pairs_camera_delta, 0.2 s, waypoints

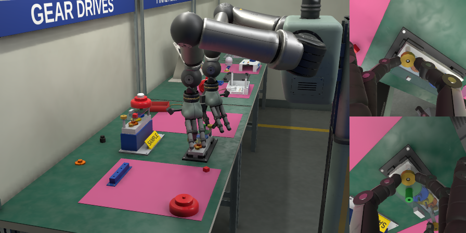R 149 30 1665, 1 95 31, 63 24 -74, 19, tips 0 -19 144, 23 84 143, 0 18 146, -23 88 141. L 63 80 1522, 1 95 32, -23 -31 92, 18, tips 0 18 144, 23 -88 141, 0 -17 146, -23 -84 142. Base. Camera 642, -1 -95 -32

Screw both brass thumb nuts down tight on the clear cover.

R: position x=+0 y=+0 z=+0 rotation rx=+0.4 ry=+14.7 rz=+4.9 grip=-17 thumb thumb_x=+0 thumb_y=+19 thumb_z=-9 index index_x=+0 index_y=+4 index_z=-4 middle middle_x=+0 middle_y=-31 middle_z=-16 ring ring_x=+0 ring_y=+0 ring_z=+0 | L: position x=-1 y=+0 z=+0 rotation rx=+0.1 ry=+15.1 rz=+4.9 grip=-15 thumb thumb_x=+0 thumb_y=-19 thumb_z=-8 index index_x=+0 index_y=+0 index_z=-1 middle middle_x=+0 middle_y=+28 middle_z=-14 ring ring_x=+0 ring_y=+4 ring_z=+2 | base forward=+0 left=+0 turn_left=+0.0
